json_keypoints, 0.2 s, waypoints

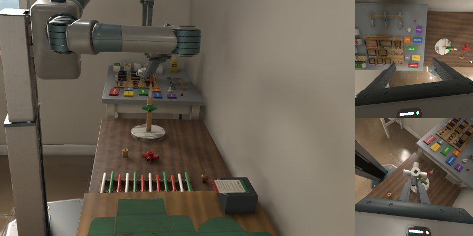R 453 56 372, -23 47 -85, 90 43 -1, 18. L 533 490 551, 0 0 -100, 0 -100 0, 128. Base. Camera 82 -1501 803, 30 87 -38, 95 -30 8
{"right": {"points": [480.4, -0.8, 473.6, 435.5, 47.9, 371.7, 470.0, 64.2, 371.5]}, "left": {"points": [533.6, 490.7, 670.8, 533.4, 416.4, 550.9, 533.4, 564.4, 550.6]}, "base": [0.0, 0.0, 0.000]}

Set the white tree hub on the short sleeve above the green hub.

{"right": {"points": [507.0, 33.1, 481.7, 474.8, 88.8, 379.9, 493.9, 96.0, 379.8]}, "left": {"points": [534.2, 491.2, 670.2, 534.0, 416.9, 550.4, 533.9, 564.9, 550.1]}, "base": [0.0, 0.1, 0.000]}
